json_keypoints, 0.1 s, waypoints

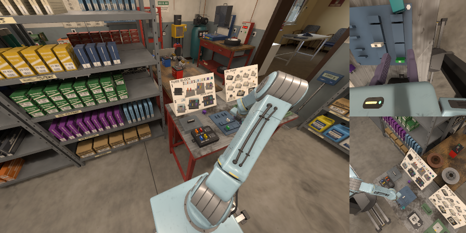R 368 -487 987, 4 -31 -95, -99 -16 1, 37. Base. Camera 16 153 1581, 67 -27 -69, -38 -93 0
{"arm": {"points": [362.3, -449.7, 1101.2, 395.6, -482.0, 986.9, 339.4, -491.3, 987.4]}, "base": [0.0, 0.0, 0.000]}

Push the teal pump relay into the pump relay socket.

{"arm": {"points": [359.0, -477.0, 1082.5, 397.8, -530.2, 978.2, 342.0, -541.6, 978.8]}, "base": [-0.1, 0.4, 0.000]}
